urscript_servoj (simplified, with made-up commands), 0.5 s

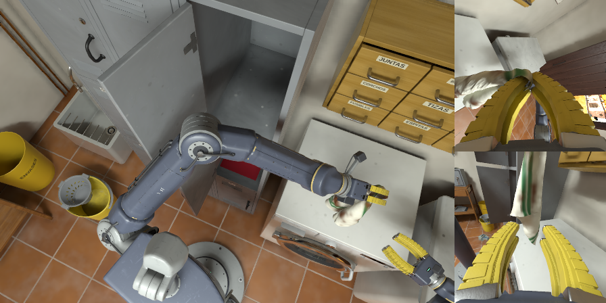R joints 41 61 -24 58 -76 119 -126, 577 -517 1111, 19 97 -13, 98 -19 0, 43. L joints 138 -12 -125 86 34 -7 -174, 588 -355 1348, 44 -79 -41, -18 -53 83, 0. Camera 131 -128 2229, 31 25 -92, 60 -80 -1
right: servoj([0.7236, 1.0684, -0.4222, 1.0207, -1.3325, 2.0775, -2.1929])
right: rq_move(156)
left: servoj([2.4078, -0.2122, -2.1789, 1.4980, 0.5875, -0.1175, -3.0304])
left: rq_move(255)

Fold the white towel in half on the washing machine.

right: servoj([0.7948, 1.0511, -0.5067, 0.9409, -1.3938, 2.2364, -2.3250])
right: rq_move(162)
left: servoj([2.3984, -0.2226, -2.1956, 1.3976, 0.1326, 0.1402, -3.0362])
